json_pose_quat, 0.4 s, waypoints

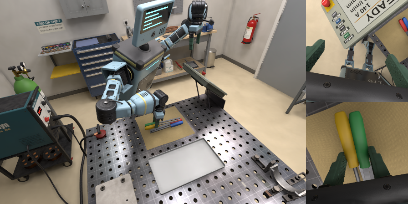R 346 -290 69, -14 -16 -98, -72 69 -1, 40. L 411 133 450, 0 0 -100, 0 -100 0, 110. Base. Camera 754 -845 807, -46 63 -63, 84 54 -8
{"right": {"position": [0.346, -0.290, 0.069], "rotation": [0.095, 0.391, -0.914, 0.048], "gripper": 0.040}, "left": {"position": [0.411, 0.133, 0.450], "rotation": [0.000, 1.000, 0.000, 0.001], "gripper": 0.110}, "base": [0.000, 0.000, 0.000]}

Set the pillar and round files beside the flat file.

{"right": {"position": [0.344, -0.289, 0.065], "rotation": [0.093, 0.425, -0.899, 0.051], "gripper": 0.032}, "left": {"position": [0.411, 0.133, 0.449]}}
